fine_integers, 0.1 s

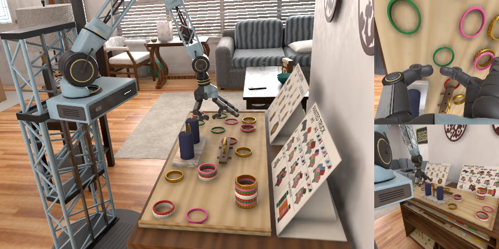R 473 379 79, 12 4 -99, 93 34 13, 14, tips 0 -20 158, 30 125 157, 0 17 160, -30 125 157. Base. Camera 1045 -1046 723, -41 82 -40, 91 41 -7
47278,37931,7933,17592,25075,1572,1362,0,-1969,15785,3034,12486,15672,0,1723,16009,-3034,12480,15694,0,0,0

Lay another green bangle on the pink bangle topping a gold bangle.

47318,38265,5311,17611,25089,1724,1384,0,-1936,15768,3034,12564,15662,0,1677,16012,-3034,12388,15773,-4,0,1
